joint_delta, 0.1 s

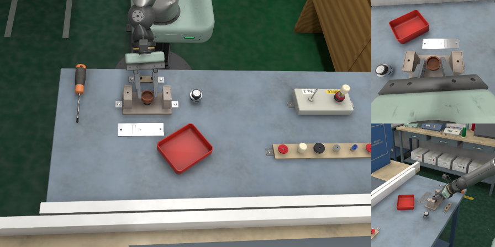R joints 14 6 1 130 98 14 69, 551 -63 54, 74 7 -67, 10 -100 0, 38. Torso joints 352. Base. Camera 1269 -106 1067, -51 13 -85, 7 99 10

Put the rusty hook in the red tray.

R500500500500500500500489 B500500500
